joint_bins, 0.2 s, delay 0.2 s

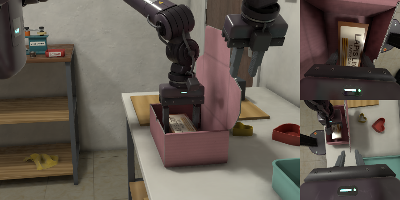R joints 113 31 -115 57 -77 46 -151, 623 -208 248, 0 42 -91, 100 1 0, 30. L joints 98 -1 -117 68 -67 17 -109, 533 -24 51, 0 -1 -100, -100 -1 0, 66. Torso joints 741. Base. Camera 322 -965 429, 13 95 -30, 99 -14 -1

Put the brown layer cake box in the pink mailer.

128 128 128 128 128 128 128 70 125 127 127 126 130 127 127 148 128 128 128 128
